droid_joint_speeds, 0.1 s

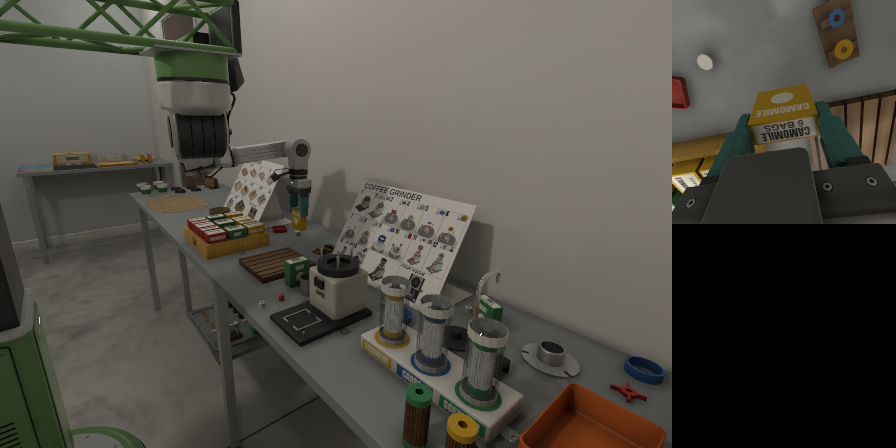R joints -80 73 84 90 -73 -96 -6, 747 269 138, 0 0 -100, -4 -100 0, 65. Torso joints 442. Base. Camera 75 -808 483, 59 75 -30, 79 -62 1

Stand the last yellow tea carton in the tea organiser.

[-0.31, 0.20, -0.05, -0.07, -0.18, -0.03, 1.35, 0.34, 0.007, 0.000, 0.000, 0.00]
